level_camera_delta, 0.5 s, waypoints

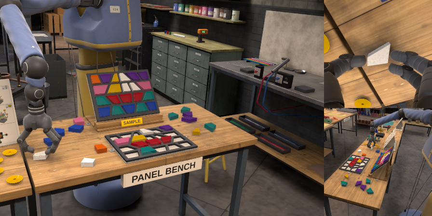R -471 665 1231, 1 100 0, 100 -1 5, 46, tips 0 -35 159, 15 34 161, -15 34 161. Base. Camera 693, 2 34 94, 100 -6 0

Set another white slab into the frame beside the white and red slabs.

R500506501500500500498t500504500i500497499m500497499 B500500500
